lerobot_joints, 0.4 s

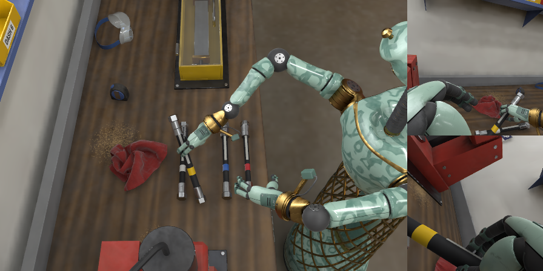R joints 117 48 41 86 19 16 -103, 583 -254 135, 53 -15 -83, 79 44 43, 15, tips 15 23 104, 19 51 106, 4 51 106. L joints 151 11 16 67 39 -56 -6, 470 23 369, -22 -77 -60, -96 27 2, 70, tips 12 2 105, 18 -81 106, 4 -81 105. Torso joints 735. Camera 713 427 1282, -15 -52 -84, -94 34 -4
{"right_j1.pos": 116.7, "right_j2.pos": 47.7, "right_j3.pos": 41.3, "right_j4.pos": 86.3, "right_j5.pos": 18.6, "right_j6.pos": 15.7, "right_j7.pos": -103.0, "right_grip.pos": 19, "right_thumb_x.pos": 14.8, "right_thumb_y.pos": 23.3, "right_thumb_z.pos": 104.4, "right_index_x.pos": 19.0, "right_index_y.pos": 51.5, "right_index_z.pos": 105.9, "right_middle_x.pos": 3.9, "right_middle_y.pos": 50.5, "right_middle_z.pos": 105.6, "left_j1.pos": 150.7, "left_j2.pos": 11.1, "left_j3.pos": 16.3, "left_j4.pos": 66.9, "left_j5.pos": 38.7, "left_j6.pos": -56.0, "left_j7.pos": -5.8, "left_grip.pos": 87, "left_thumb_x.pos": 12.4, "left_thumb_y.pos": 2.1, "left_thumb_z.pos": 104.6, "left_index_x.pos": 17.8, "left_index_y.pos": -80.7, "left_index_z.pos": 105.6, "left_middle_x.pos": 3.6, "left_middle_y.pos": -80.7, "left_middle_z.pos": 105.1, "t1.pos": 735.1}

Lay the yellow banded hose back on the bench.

{"right_j1.pos": 110.0, "right_j2.pos": 56.1, "right_j3.pos": 46.2, "right_j4.pos": 87.7, "right_j5.pos": 19.5, "right_j6.pos": 16.5, "right_j7.pos": -95.0, "right_grip.pos": 0, "right_thumb_x.pos": 17.1, "right_thumb_y.pos": 45.4, "right_thumb_z.pos": 96.5, "right_index_x.pos": 17.0, "right_index_y.pos": 35.3, "right_index_z.pos": 99.4, "right_middle_x.pos": 3.8, "right_middle_y.pos": 43.7, "right_middle_z.pos": 102.4, "left_j1.pos": 150.7, "left_j2.pos": 11.2, "left_j3.pos": 16.3, "left_j4.pos": 66.9, "left_j5.pos": 38.6, "left_j6.pos": -56.0, "left_j7.pos": -5.9, "left_grip.pos": 87, "left_thumb_x.pos": 12.9, "left_thumb_y.pos": 2.7, "left_thumb_z.pos": 104.4, "left_index_x.pos": 17.8, "left_index_y.pos": -80.9, "left_index_z.pos": 105.5, "left_middle_x.pos": 3.7, "left_middle_y.pos": -80.9, "left_middle_z.pos": 105.1, "t1.pos": 735.2}
